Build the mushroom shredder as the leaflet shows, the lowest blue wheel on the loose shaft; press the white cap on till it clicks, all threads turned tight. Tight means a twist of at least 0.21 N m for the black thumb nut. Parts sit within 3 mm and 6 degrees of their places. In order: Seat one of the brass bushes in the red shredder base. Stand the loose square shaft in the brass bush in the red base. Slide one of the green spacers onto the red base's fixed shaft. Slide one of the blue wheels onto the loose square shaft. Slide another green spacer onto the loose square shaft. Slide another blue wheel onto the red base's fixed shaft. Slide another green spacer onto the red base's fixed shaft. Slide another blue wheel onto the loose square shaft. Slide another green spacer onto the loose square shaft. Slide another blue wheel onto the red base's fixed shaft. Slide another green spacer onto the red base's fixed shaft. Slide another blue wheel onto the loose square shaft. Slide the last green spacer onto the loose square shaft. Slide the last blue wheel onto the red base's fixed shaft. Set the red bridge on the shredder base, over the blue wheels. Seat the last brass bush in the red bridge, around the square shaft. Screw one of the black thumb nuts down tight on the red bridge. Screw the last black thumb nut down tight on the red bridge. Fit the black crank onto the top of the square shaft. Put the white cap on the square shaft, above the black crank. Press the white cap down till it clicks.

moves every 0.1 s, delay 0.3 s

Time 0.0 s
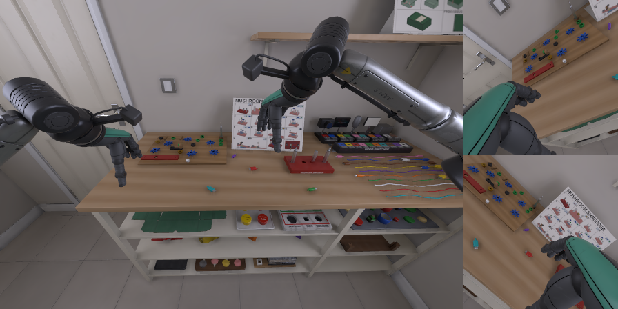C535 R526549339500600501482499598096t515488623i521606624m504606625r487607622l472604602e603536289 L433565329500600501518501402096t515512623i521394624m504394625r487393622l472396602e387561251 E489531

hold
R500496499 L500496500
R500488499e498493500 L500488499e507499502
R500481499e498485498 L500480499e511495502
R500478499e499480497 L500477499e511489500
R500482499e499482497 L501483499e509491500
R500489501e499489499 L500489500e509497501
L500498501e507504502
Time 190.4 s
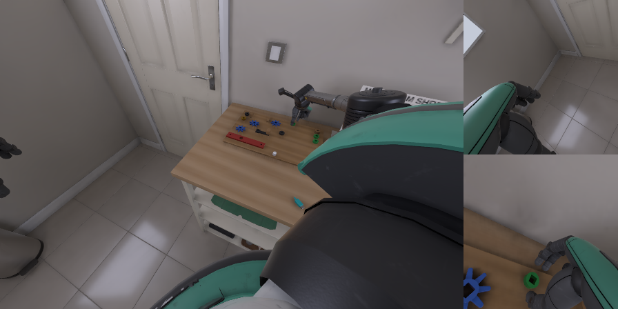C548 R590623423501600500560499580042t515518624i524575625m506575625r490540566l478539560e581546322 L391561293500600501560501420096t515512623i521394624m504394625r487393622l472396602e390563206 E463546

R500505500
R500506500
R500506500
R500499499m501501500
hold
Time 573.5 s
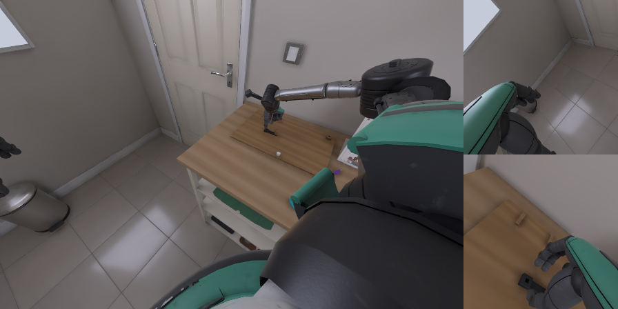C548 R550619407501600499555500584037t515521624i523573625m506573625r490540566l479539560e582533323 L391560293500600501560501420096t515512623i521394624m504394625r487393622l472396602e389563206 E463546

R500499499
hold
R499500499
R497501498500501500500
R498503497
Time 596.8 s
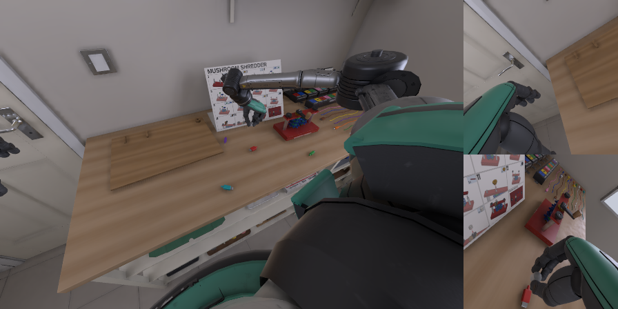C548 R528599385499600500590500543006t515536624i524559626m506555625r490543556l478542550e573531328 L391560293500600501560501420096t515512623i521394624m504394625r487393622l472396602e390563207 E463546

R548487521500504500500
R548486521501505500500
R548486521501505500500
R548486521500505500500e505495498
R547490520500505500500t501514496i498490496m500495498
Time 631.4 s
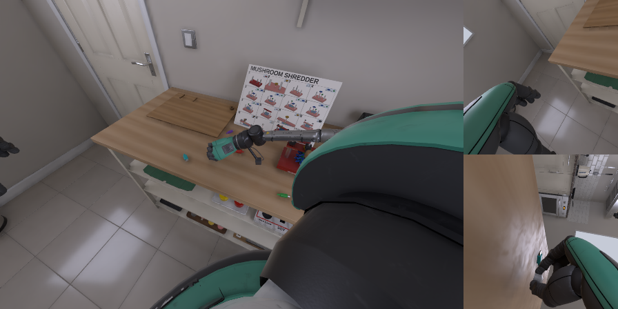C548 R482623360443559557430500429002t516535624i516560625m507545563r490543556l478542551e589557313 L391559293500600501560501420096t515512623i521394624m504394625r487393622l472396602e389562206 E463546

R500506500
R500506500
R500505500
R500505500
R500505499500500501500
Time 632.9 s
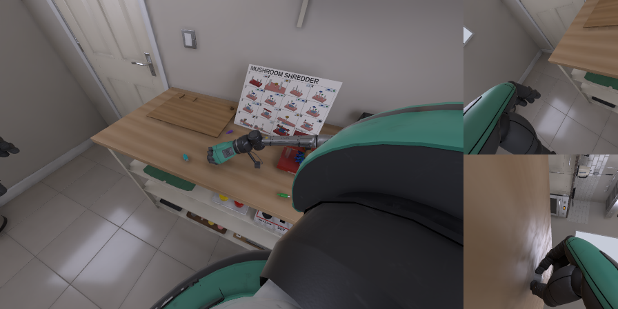C548 R482628360442559557430500429002t515535624i516560625m507545563r490543556l478542551e588560312 L391559293500600501560501420096t515512623i521394624m504394625r487393622l472396602e389562206 E463546

Ri500501500
Rt500498500i500501500
Rt500498500i499502500
Rt500497500i499503500
Rt500493500i499506500m500500503r500499504l500499503
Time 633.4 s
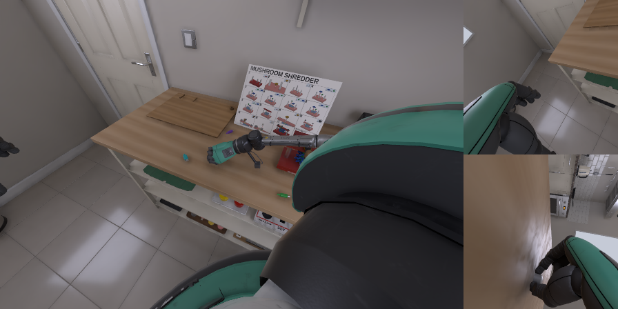C548 R482628360442559557430500429005t515533624i516561625m507545563r490543556l478542551e588560312 L391559293500600501560501420096t515512623i521394624m504394625r487393622l472396602e389562206 E463546

Rt500494500i500504500m500499506
Ri500503500m500497506l501497504
Rm500499506r500498504l501498503
Rm500501504r500498504l501499503
Rm500501503
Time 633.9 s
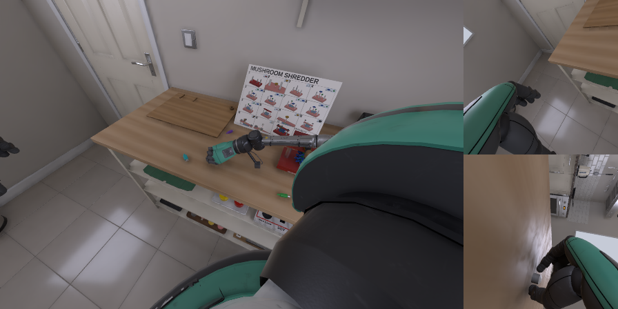C548 R482628360442559557430500429013t515527624i515567625m507545566r490542559l478541554e588560312 L391559293500600501560501420096t515512623i521394624m504394625r487393622l472396602e389562206 E463546

Rm500500502r500500502l500500502
Rr500500502
Rm499500502l500500502
hold
Rm500500501
R500495500499500499500
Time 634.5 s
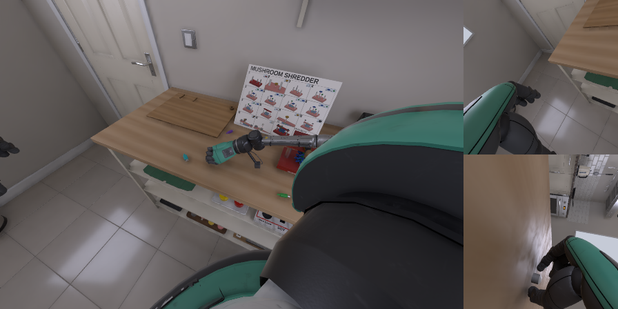C548 R482628360442559557430500429015t515526624i515568626m506544574r490540566l478539559e588560312 L391559293500600501560501420096t515512623i521394624m504394625r487393622l472396602e389562206 E463546

R500489500498500498500
R500484500498499497500
R499481500497499496500
R500480500496500496500
R500481500496500496500
R500486500
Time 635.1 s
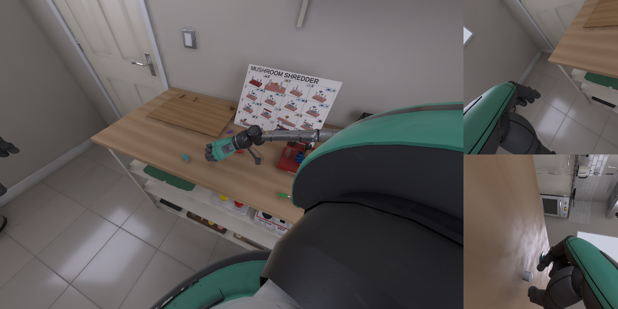C548 R482623360444562555430500428015t515526624i515568626m506544574r490540566l478539560e588557313 L391559293500600501560501420096t515512623i521394624m504394625r487393622l472396602e389562206 E463546

R499493500499500499500
R500499500
hold
hold
Rt500498500i500502500m500500501
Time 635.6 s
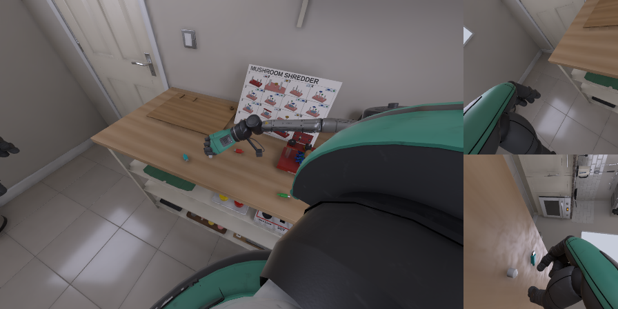C548 R482616360447567552430500429015t515526624i515568626m506544574r490540566l478539560e589551315 L391559293500600501560501420096t515512623i521394624m504394625r487393622l472396602e389562206 E463546

Rt500490502i501512502m499501513
Rt500477502i503524502m498513534
Rt500468499i506530499m497540546
Rt501473496i506524496m500554534
Ri505514497m502546516
Rt500493498m502527502
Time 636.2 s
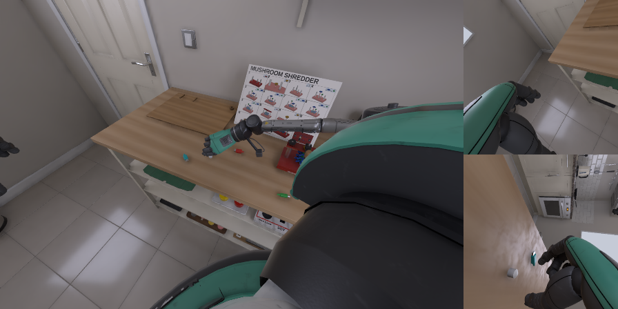C548 R482616360447567552430500429043t515510627i517587628m505549600r490540566l478539560e589551315 L391559293500600501560501420096t515512623i521394624m504394625r487393622l472396602e389562206 E463546

hold
Ri501500500
R500499500499500499500t500511502i500492502m500496500
R499498500496501497500t500517502i500486501m500489500
R499498500493501495500t500515501i500486501m500488500
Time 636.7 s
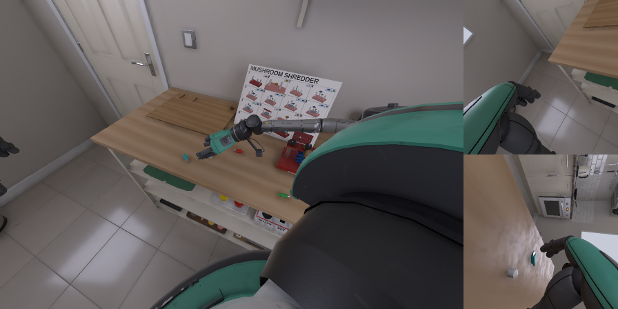C548 R482616360447567552430500429096t515488623i523606624m506605625r490540566l478539560e589551315 L391559293500600501560501420096t515512623i521394624m504394625r487393622l472396602e389562206 E463546

R499497501492501494500t500511500i500490500m500488500
R499498501492501494500t500510500i500489500m500488500
R498497501492502494500t500513500i500490500m500488500
R498498501492502493500t500512500i500490500m500488500
R499498500492502493500t500510500i500489500m500488500
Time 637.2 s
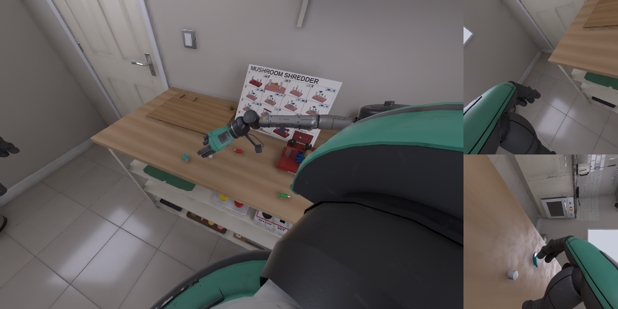C548 R482616360453576546429499430068t515506625i523589626m506591625r490540566l478539560e587551317 L391559293500600501560501420096t515512623i521394624m504394625r487393622l472396602e389562206 E463546

R499497500492502494500t500500499i500496500m501495500
R499497501492501494500t500503499i500497499m500497499l501500499
R498498501492501493500t500502500i500496500m500497500l501500500
R498498501492502493500m500495500
R498498501492502493500t500499500i500499500m500499500
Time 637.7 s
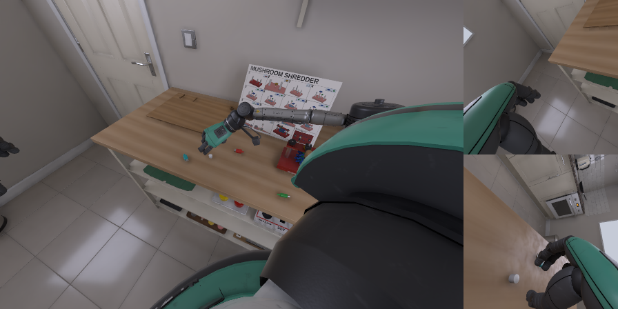C548 R481615360465587535426497433040t515519624i523575626m506575625r490540566l478539560e583552320 L391559293500600501560501420096t515512623i521394624m504394625r487393622l472396602e389562206 E463546

R499498501492502493500t500505499i500497499m500498499
R499498500492502493500t500501500i500499500m500499500
R499498501493502493500t500502500i500499500m500499500
R498498501493502493500t500505499i500497499m500497499r500501498l500501499
R498498501492502493500t500501500i501500500m500499500r500501500l500501500
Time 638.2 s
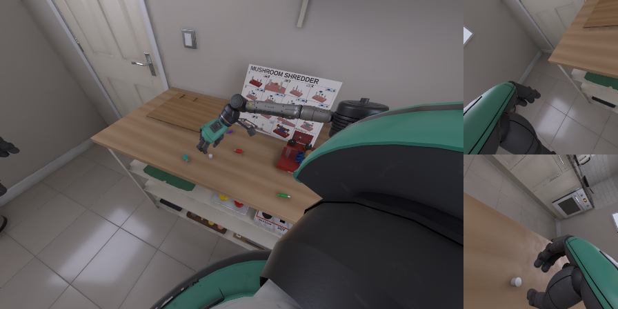C548 R481615361478595522423497436032t515523624i523570625m506571625r490540566l479539560e576553323 L391559293500600501560501420096t515512623i521394624m504394625r487393622l472396602e389562206 E463546

R498498501492502493500m500500501r500500501
R498498500493502493500t500497501i500502501l500500501
R499500500493502493500
R499502501494503494500t500499500
R499505501495504495500
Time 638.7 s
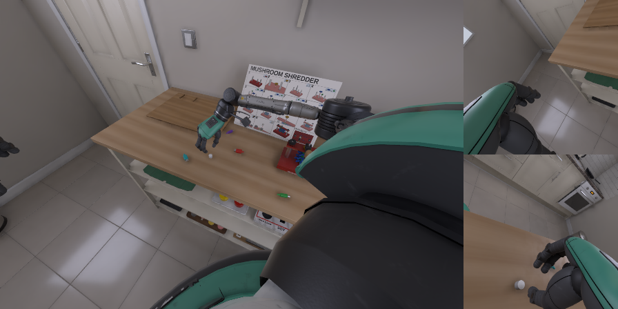C548 R481614361491599509420498440029t515525624i524570625m506570625r490540566l479540559e569554326 L391559293500600501560501420096t515512623i521394624m504394625r487393622l472396602e389562206 E463546

R499508501497505497500
R500510500499505499500
R501511500500504500500
R501508500501504500500
R500504500
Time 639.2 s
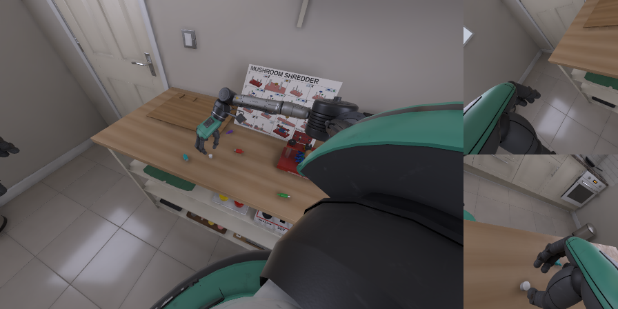C548 R481617361500600500416500446031t515524624i524570626m506570626r490540566l479539560e563555328 L391559293500600501560501420096t515512623i521394624m504394625r487393622l472396602e389562206 E463546

hold
hold
R500501500
R500502501
R500504502
R500505502499500500500
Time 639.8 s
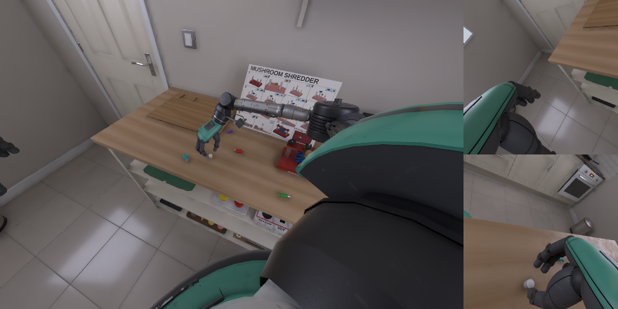C548 R481620361500600500414500449031t515524624i524570626m506570626r490540566l479539560e564555327 L391559293500600501560501420096t515512623i521394624m504394625r487393622l472396602e389562206 E463546

R500505502
R500504502
R500504501
R501505501
R501505501
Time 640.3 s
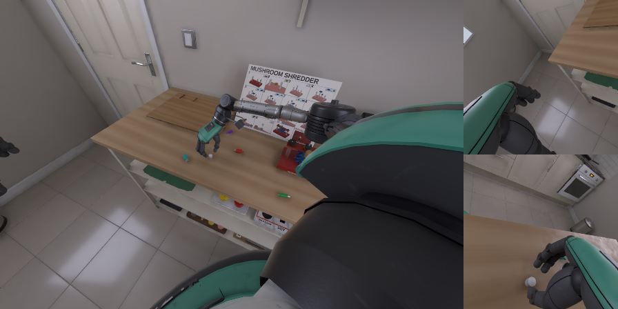C548 R481622362500600499414500449031t515524624i524570626m506570626r490540566l479539560e563557327 L391559293500600501560501420096t515512623i521394624m504394625r487393622l472396602e389562206 E463546

R500505500
R500505500
R500505500
R500505499
R500505499
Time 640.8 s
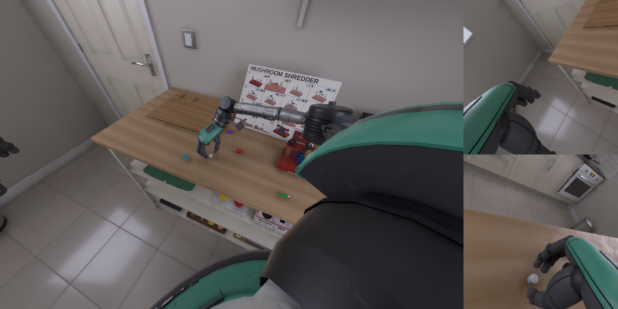C548 R481625362500600499414500449031t515524624i524570626m506570626r490540566l479539560e562558327 L391559293500600501560501420096t515512623i521394624m504394625r487393622l472396602e389562206 E463546

R500505500
R500505500
R500500500
hold
hold
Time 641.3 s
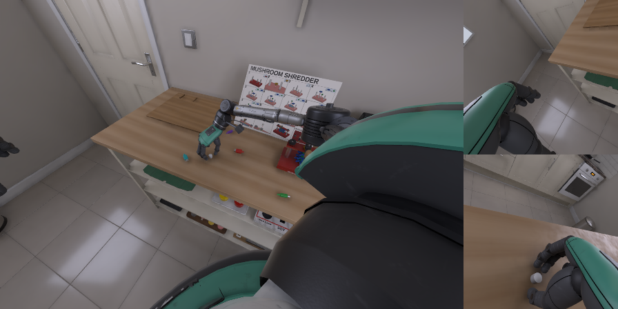C548 R481628362500600500414500449031t515524624i524570626m506570626r490540566l479539560e561559327 L391559293500600501560501420096t515512623i521394624m504394625r487393622l472396602e389562206 E463546

hold
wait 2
Rt500504501i500494500m500495500
hold
Rt500505500i500493500m500494500
Rt500507500i500493500m500494500
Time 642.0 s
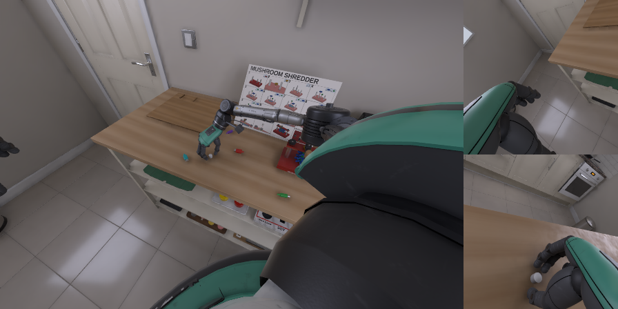C548 R481627362500600500414500449031t515524624i524570626m506570626r490540566l479539560e561558327 L391559293500600501560501420096t515512623i521394624m504394625r487393622l472396602e389562207 E463546

Rt500507500i500494500m500494500
Rt500507499i500493499m500494499
Rt500508499i500493500m500494500
Rt500507499i500494500m500495500
Rt500503499i500498499m500499500
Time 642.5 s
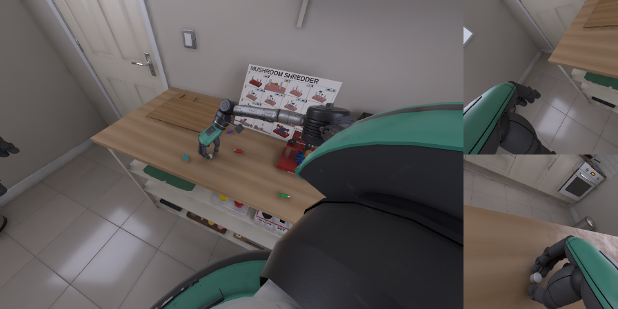C548 R481627363500600500414500449016t515529625i524560626m506561626r490540566l479539560e561558327 L391559293500600501560501420096t515512623i521394624m504394625r487393622l472396602e389562206 E463546

Rt500508497i499497498m500498498r500500499l500500499
Rt501514495i498495497m500496497r500500497l500500497
Rt501516495i498493497m500494497l501500497
Rr500500497
Rr500500497l501501498
